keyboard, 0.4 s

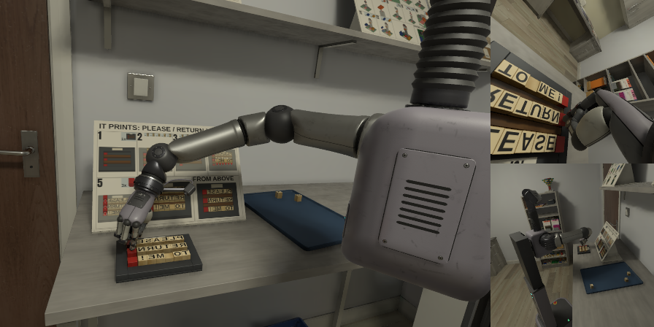R -209 340 574, -17 98 2, -13 0 -99, 0, tips 18 37 67, 14 40 105, 5 36 63, -8 33 56. Base. Camera 379, 2 23 97, 99 -10 0

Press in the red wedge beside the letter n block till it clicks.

> d1 f10 s2
